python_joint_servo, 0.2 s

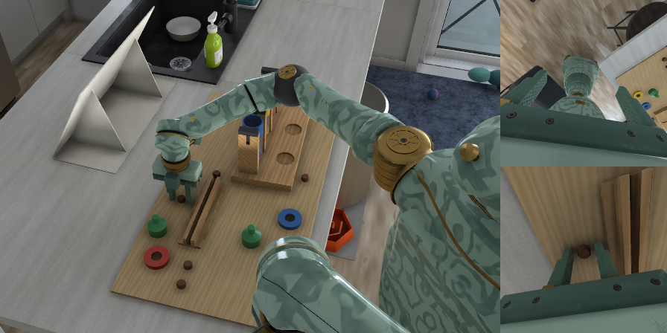R joints 85 81 -101 76 -110 82 -80, 393 -600 935, 0 0 -100, -78 63 0, 35. L joints 135 15 -101 81 -92 119 -156, 435 49 1297, 0 0 -100, 0 -100 0, 110. Torso joints 382. Base. Camera 599 312 1983, -28 -64 -71, -92 40 0
right.servo_j([1.484, 1.414, -1.763, 1.330, -1.924, 1.436, -1.396])
right.gripper.move(0.035)
left.servo_j([2.356, 0.265, -1.763, 1.419, -1.613, 2.075, -2.717])
left.gripper.move(0.110)
torso.move(0.382)
base.move(0.000, 0.000, 0.000)

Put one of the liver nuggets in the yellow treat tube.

right.servo_j([1.483, 1.412, -1.763, 1.327, -1.922, 1.435, -1.398])
right.gripper.move(0.032)
